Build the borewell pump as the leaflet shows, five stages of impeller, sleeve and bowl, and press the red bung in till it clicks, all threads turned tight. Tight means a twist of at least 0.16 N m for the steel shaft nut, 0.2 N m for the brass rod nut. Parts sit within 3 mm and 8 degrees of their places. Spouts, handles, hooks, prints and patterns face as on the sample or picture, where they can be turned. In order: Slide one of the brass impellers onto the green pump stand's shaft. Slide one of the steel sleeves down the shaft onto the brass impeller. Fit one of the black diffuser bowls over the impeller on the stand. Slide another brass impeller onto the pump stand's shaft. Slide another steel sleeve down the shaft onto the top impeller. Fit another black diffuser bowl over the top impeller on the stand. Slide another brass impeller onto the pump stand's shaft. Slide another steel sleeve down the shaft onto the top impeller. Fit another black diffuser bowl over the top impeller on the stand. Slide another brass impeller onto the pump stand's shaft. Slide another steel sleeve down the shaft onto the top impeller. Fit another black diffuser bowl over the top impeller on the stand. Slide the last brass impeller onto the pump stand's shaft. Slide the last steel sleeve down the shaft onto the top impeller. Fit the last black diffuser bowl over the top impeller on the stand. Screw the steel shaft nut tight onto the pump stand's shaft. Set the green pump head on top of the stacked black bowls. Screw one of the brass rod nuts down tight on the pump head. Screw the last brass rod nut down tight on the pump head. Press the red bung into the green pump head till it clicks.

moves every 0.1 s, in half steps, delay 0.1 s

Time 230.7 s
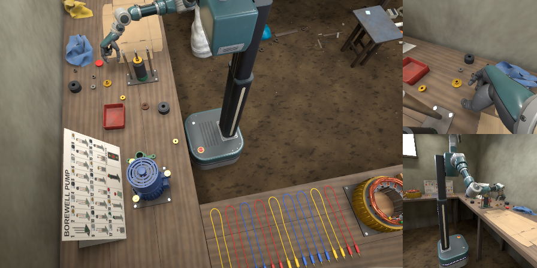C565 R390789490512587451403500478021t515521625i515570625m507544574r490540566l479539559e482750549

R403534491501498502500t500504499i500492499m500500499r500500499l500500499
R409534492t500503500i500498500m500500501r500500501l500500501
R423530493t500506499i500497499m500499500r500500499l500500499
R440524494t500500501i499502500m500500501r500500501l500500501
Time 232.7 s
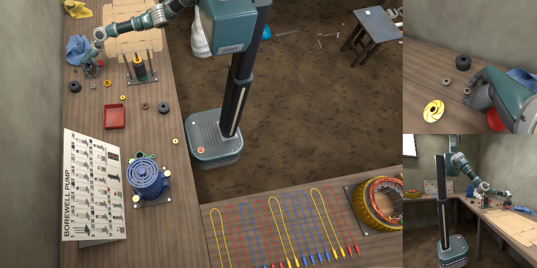C565 R365809482512587452403500475014t515527624i515567626m507544574r490540566l478539560e462748526

R502506499
R502502499
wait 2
R502500499t500504501i500494500
Rt500504500
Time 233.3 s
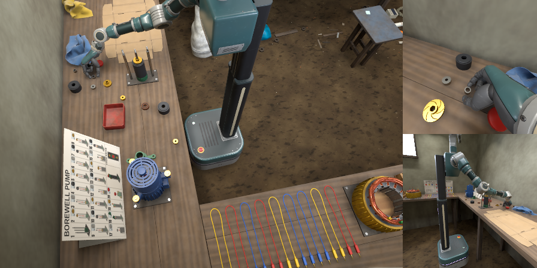C565 R365809482512587452403500475014t515526624i515566626m507544574r490540566l478539560e461748525

R502500499t499505500i500493500
R502500499t499506500i500493500
Ri501493500
Rt500503499i501496498
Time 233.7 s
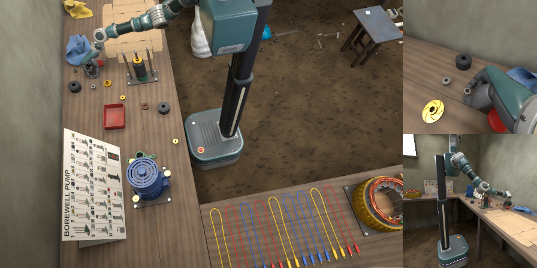C565 R364809482512587452403500475007t515530625i515560627m507544574r490540566l478539560e461748525

Rt500508497i501491496m500500498r500500498l501500498
Rt500514495i502486494m500500497r500500497
Rt500515495l501500497
Rt500516495i502486495m500500497r500500497l501500497
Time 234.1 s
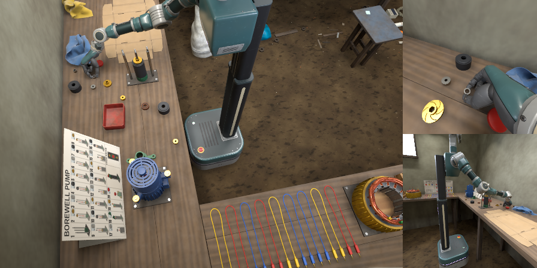C565 R365810482512587452403500475005t516530624i516558625m507544572r490540564l479539558e461748525

Rt500514496m500500497r500500497
R502494499m500500497r500500497l501500498
R503490498m500500497r500500497l500500498
R506478499t501512496i502488496m500500497l500500498
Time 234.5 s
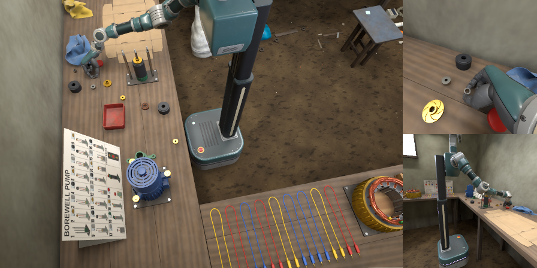C565 R364809482512587452403500475005t515531624i516558625m507544569r490540561l479539555e461748525

R513466502t500508498i501492498m500500497r500501497l500500498
R524450504t501507498i501494498m500500497l500501498
R538438505l500501499
R558430507i501492497r499502499
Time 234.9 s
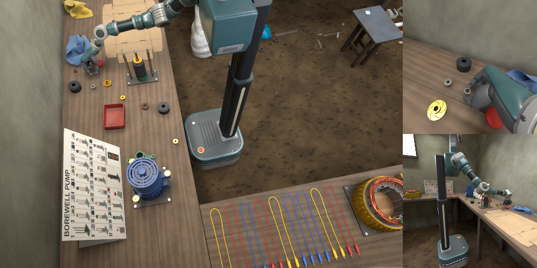C565 R368802483512587452403500475006t515531624i516559626m507544565r490541558l479540553e466749533

R571428509t501509498i502491497m500501499l500501499
R583428513499500498500t501510498i502489497m500501499r500501499
R590430514t501512497m500501498r500501499l500501499
R594430516497502499500t501513496i502487496
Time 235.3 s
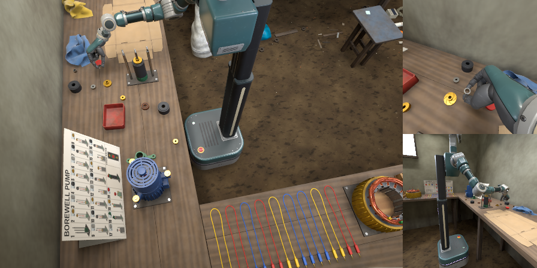C565 R382787486512587452403500476006t516531624i516558626m507545564r490542557l478541552e479749547

R593432519t501515496i502485495r500501499
R591432523
R589430524499500498500
R587428525499502498500e562466556
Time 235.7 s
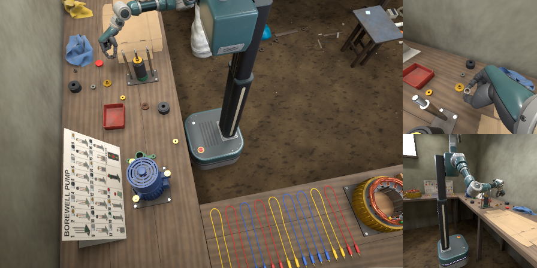C565 R401773490511587451403499477006t516531624i516558626m507545563r490543556l478541551e493744561

R587428520
R583428511500502500500
R580430501
R569440494
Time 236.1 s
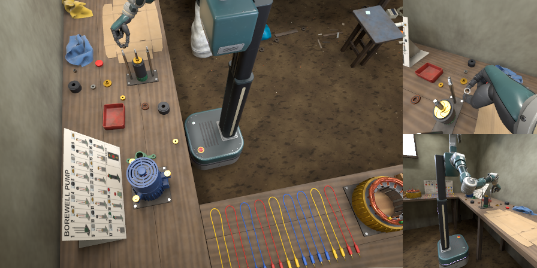C565 R418758494509587451402499480006t516531625i516558626m507545563r490543556l478541551e504737570

R554452489501500497500
R537466487
R522478489t501512496i502488495
R510490494t501511497i502489496
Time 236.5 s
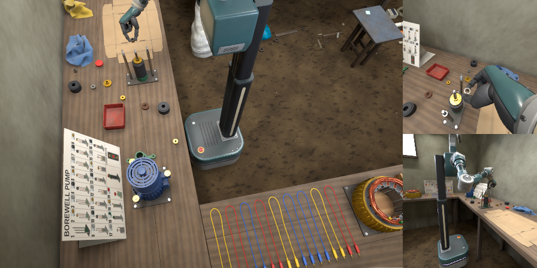C565 R428750492510587451402500480006t516531625i516558626m507545563r490543556l478541551e507735572

Rt501506498i501494498
Rm500499501
Rr500500501l500500501
Rm500499502
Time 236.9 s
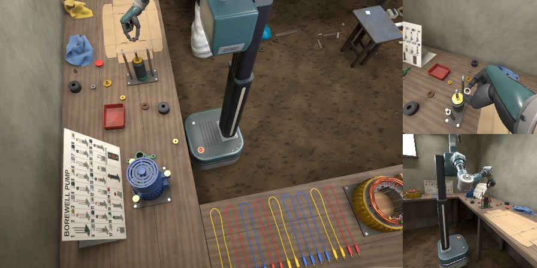C565 R429749492510587451402500480006t516530624i516559626m507545563r490543556l478541551e507735572

hold
hold
R504500491
R505502481
R505506466
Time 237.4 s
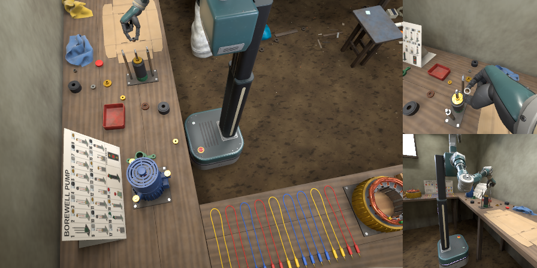C565 R429749491510587451402500480006t516530624i516559626m507544565r490543557l478541552e506735572

R504510460
R505514462
R504518472
R505520485
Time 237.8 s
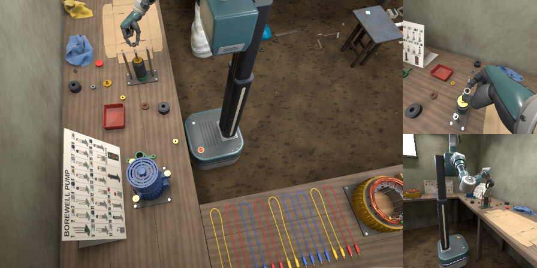C565 R430752484510587451402500480006t516530624i516559626m507544565r490543557l478541552e503739569

R504524495
R503530498
R502538499
R502544499
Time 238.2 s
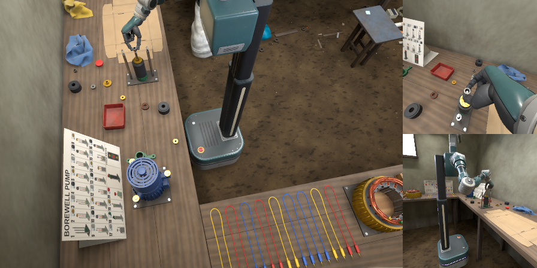C565 R430757483511587451402500480006t516530624i516559626m507544565r490543557l478541552e506741567

R502546499
R503542498
R503534498
R502526496498502501500
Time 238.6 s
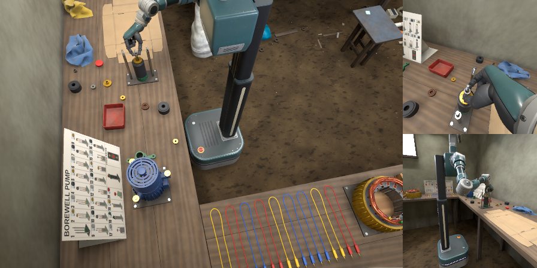C565 R430766483511587451402500479006t516531624i516559626m507544565r490543557l478541552e510743566

R502520499
R502512499
R503506498
R502502496
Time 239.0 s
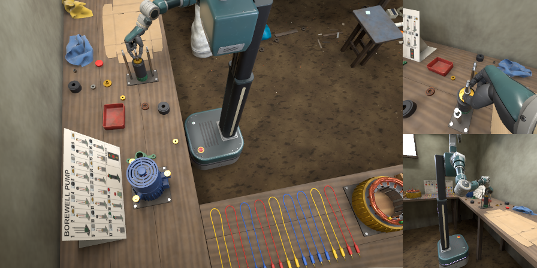C565 R430770483510586451402500480006t516531624i516559626m507544565r490543557l478541552e511744565

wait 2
Rt500503499i501496499
Rt499500500i500499500
Rt500499500i500501500
Rt500498500i499502500
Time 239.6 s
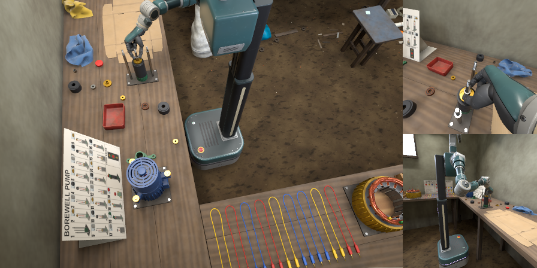C565 R430770483510586451402500480007t516530624i516559626m507544565r490543557l478541552e511744565

Rt500498500i499502500
Rt500497500i499503500
Rt500492500i500510499m500499503r500500502l500500502
Rt500487500i500515499m500498504l501497503
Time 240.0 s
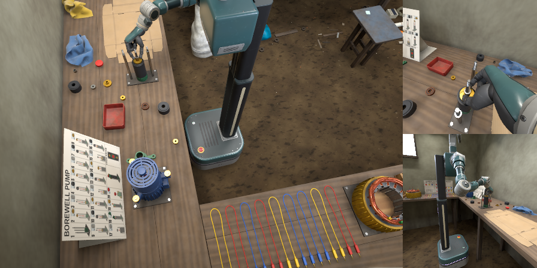C565 R430770483510586451402500480013t516526624i515564626m507544565r490543558l478541552e511744565

Rt500483500i500518500m499500507r500497504l501498504
Rt500482500i500518500m499500506r500499503l500500502
Rt500482500i500518500l500500502
Rt500489500m500500502r500500502l500500502
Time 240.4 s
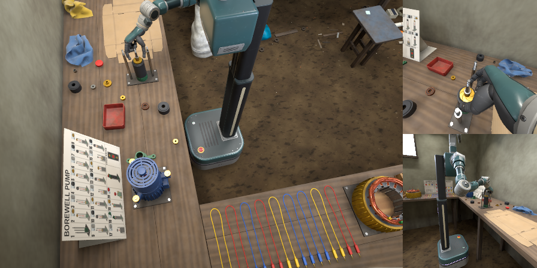C565 R430770483510586451402500480045t516505625i515586626m506543573r490541562l478540556e511744565

Rt500495500
Ri500507499r500500502l500500502
Rt499497499i500507499m500500501r500500502
Rt499496499i500508499
Rt499495499i500508499r500500502l501500501
Ri500509498r500499501
R500498500t499494499r500499501
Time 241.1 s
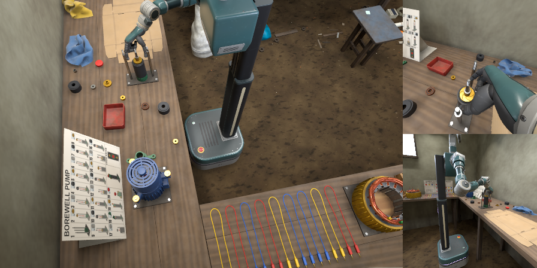C565 R430770483510586451402500480048t515503625i515590626m506543574r490541565l479539559e511744565

R499496503t499493499i500510498
R496492509
R494488520t499492499i501510499
R484488531t499491499
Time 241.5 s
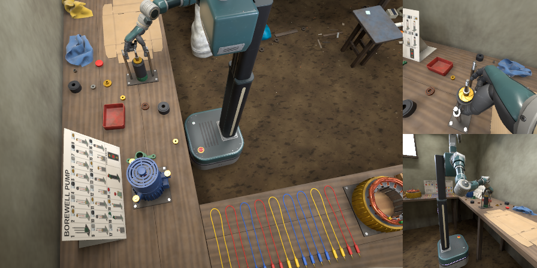C565 R429769485510586450402500480053t515500624i515593625m506543574r490540566l479539559e512742566

R471492536t500496500
R455500534502502499500t501502500i500498500
R438506528502504499500t501504501i500494501
R420514515501506502500t500504501i499494501
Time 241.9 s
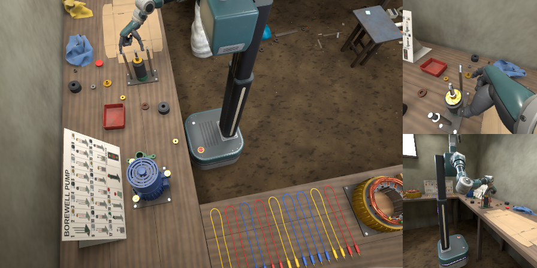C565 R420769492510587451402500482057t515498624i515597625m506543574r490540566l479539559e506739569

R407524500501506502500
R401530487500506500500i500498500e431536451
R401532478500506500500i500499500
R403534470501508502500
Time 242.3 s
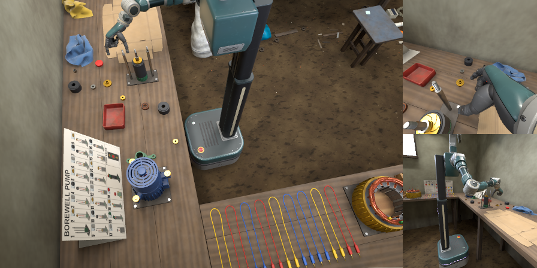C565 R400775491508586450401501485053t515500625i515593625m506543574r490540566l479539559e492745560

R406536463501508502500
R405536459501510502500
R407534458501512502500
R405532459501514502500
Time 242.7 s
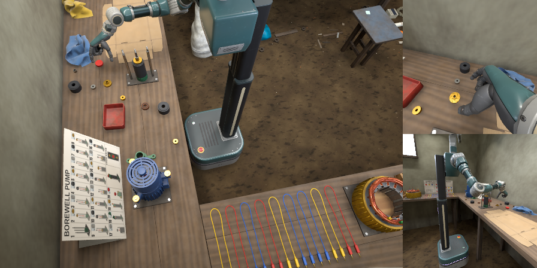C565 R379782483505586450400500492053t515500625i515593625m506543574r490540566l479539559e477750544

R405530462501516502500
R404528464501518502500
R406528468501518502500
R414526473501516502500
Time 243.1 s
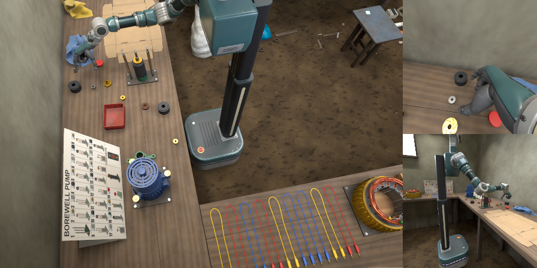C565 R359788476499586450400501503053t515500625i515593625m506543574r490540566l479539559e462748528

R428520478501514502500
R447514485501510502500
R466510490501506502500
R483506494
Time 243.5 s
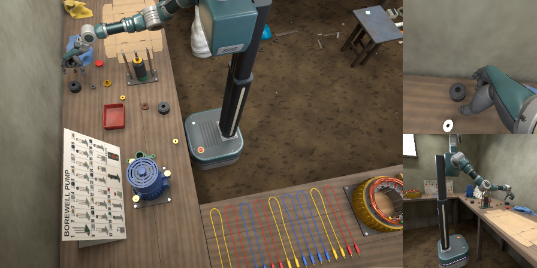C565 R346792473496587450400500509053t515500625i515593625m506543574r490540566l479539559e453743517

hold
hold
hold
hold
